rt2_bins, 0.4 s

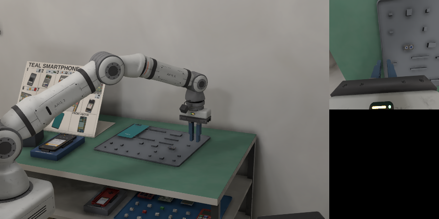R 660 -397 855, 1 0 -100, 5 100 0, 16. Base. Camera -952 -996 1539, 87 39 -31, 41 -91 -1

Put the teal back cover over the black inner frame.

0 144 188 132 128 129 128 97 128 128 128
